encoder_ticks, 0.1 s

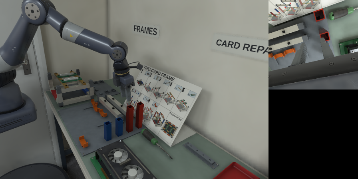R joints 51 47 61 8 63 -41, 456 -439 179, 19 -4 -98, -21 -98 0, 37. Torso joints 516. Base. Camera -63 -953 547, 68 61 -41, 68 -73 5
2623,2587,2743,2137,2767,1579,37,516,0,0,2048

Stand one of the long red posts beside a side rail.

2645,2630,2678,2144,2785,1556,37,516,0,0,2048
